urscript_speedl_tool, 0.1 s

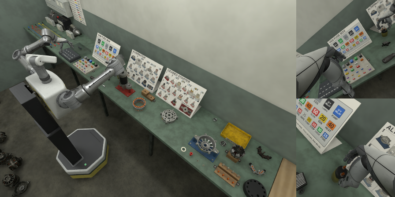R -298 1164 1393, -10 99 4, 43 0 90, 62, tips 12 12 134, 26 90 136, 7 90 136, -11 44 71. L -796 949 1456, 0 100 0, -67 0 -75, 104, tips 9 10 133, 25 -112 135, 6 -113 135, -11 -113 131. Base. Camera 1254, 1 76 66, 100 -2 0

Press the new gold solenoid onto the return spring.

speedl(in_tool([-0.003, 0.002, 0.064, 0.00, 0.00, 0.00]), a=5) # right
rq_move(102) # right
set_thumb([0.000, 0.000, 0.000]) # right
set_index([0.000, 0.000, 0.000]) # right
set_middle([0.000, 0.000, 0.000]) # right
set_ring([0.000, 0.000, 0.000]) # right
speedl(in_tool([0.000, 0.000, 0.000, 0.00, 0.00, 0.00]), a=5) # left
rq_move(0) # left
set_thumb([0.000, 0.000, 0.000]) # left
set_index([0.000, 0.000, 0.000]) # left
set_middle([0.000, 0.000, 0.000]) # left
set_ring([0.000, 0.000, 0.000]) # left
set_base([0.000, 0.000, 0.00])
